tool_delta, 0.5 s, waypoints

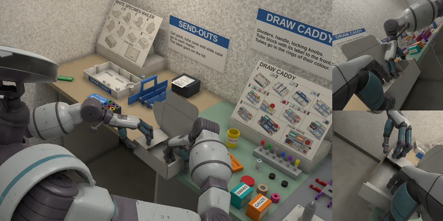R 124 1087 1207, 5 100 -5, -69 8 72, 73, tips 21 11 153, 30 111 154, 6 98 155. L -39 1038 1271, 45 89 -5, -89 45 -8, 46, tips 22 -29 153, 30 -93 154, 6 -96 154. Base. Camera 1963, 4 56 83, 100 -7 0

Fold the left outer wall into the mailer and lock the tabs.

R500497518507500500499t500500500i500489501m500509500 L500504508484494500498t500500500i500501500m500503500 B500500500
